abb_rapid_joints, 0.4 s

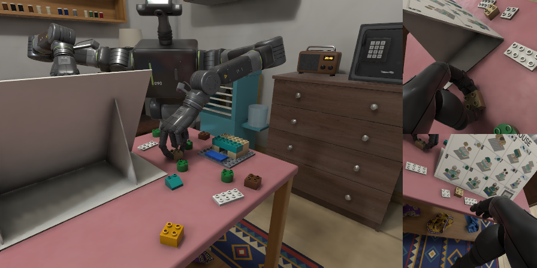R joints 146 76 -110 128 91 -65 28, 465 -255 149, 0 0 -100, 90 44 0, 96, tips 15 -12 123, 21 106 124, 4 106 125, -13 107 122, -28 104 102. L joints 120 39 -113 96 93 -38 9, 603 100 21, 0 0 -100, -66 75 1, 26, tips 13 -25 124, 24 -65 126, 7 -67 125, -10 -43 56, -22 -42 51. Torso joints 103. Base. Camera 1223 198 317, -93 -3 -36, -3 100 0
T_ROB_R: MoveAbsJ [145.7,76.1,-110.3,128.3,90.7,-64.7,28.1], vmax, fine, tool0;
T_ROB_R: g_MoveTo 96.0;
T_ROB_R: Set_thumb [15.0,-12.1,123.1];
T_ROB_R: Set_index [21.1,105.7,124.2];
T_ROB_R: Set_middle [4.0,106.4,125.3];
T_ROB_R: Set_ring [-12.5,106.8,121.6];
T_ROB_R: Set_little [-28.2,104.4,102.2];
T_ROB_L: MoveAbsJ [120.2,38.8,-112.7,96.2,93.0,-38.1,8.9], vmax, fine, tool0;
T_ROB_L: g_MoveTo 26.2;
T_ROB_L: Set_thumb [13.1,-24.9,124.2];
T_ROB_L: Set_index [24.0,-65.4,125.6];
T_ROB_L: Set_middle [6.8,-66.7,125.5];
T_ROB_L: Set_ring [-10.1,-43.5,55.8];
T_ROB_L: Set_little [-21.8,-41.6,50.9];
Set_torso [102.9];
Set_base [0.0,0.0,0.0];

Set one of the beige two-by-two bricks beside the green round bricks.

T_ROB_R: Set_thumb [14.9,-12.0,123.1];
T_ROB_R: Set_index [21.1,105.6,124.3];
T_ROB_R: Set_middle [3.9,106.3,125.3];
T_ROB_R: Set_ring [-12.6,106.7,121.6];
T_ROB_R: Set_little [-28.2,104.3,102.2];
T_ROB_L: MoveAbsJ [120.1,38.8,-112.7,96.2,92.9,-38.0,8.9], vmax, fine, tool0;
T_ROB_L: g_MoveTo 31.9;
T_ROB_L: Set_thumb [13.0,-22.8,124.4];
T_ROB_L: Set_index [22.7,-69.7,125.6];
T_ROB_L: Set_middle [8.2,-69.1,125.7];
T_ROB_L: Set_ring [-10.2,-43.7,55.6];
T_ROB_L: Set_little [-21.4,-41.6,50.9];
